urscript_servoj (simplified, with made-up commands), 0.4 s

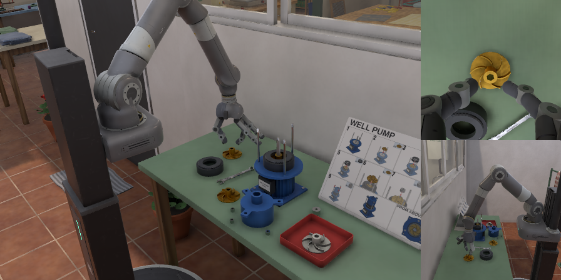R joints -20 44 -10 113 10 28 41, 535 100 74, 0 0 -100, 65 -76 0, 36, tips 0 -31 176, 30 123 159, 0 28 178, -30 123 159. Torso joints 839. Camera -330 -1245 891, 44 78 -45, 85 -53 -8
servoj([-0.3558, 0.7697, -0.1718, 1.9793, 0.1689, 0.4814, 0.7120])
rq_move(195)
set_thumb([0.000, -0.031, 0.176])
set_index([0.030, 0.123, 0.159])
set_middle([0.000, 0.028, 0.178])
set_ring([-0.030, 0.123, 0.159])
set_torso([0.839])

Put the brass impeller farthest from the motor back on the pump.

servoj([-0.3378, 0.8321, -0.1521, 1.9609, 0.1985, 0.4271, 0.7181])
rq_move(194)
set_thumb([0.000, -0.032, 0.175])
set_index([0.030, 0.126, 0.156])
set_ring([-0.030, 0.125, 0.157])
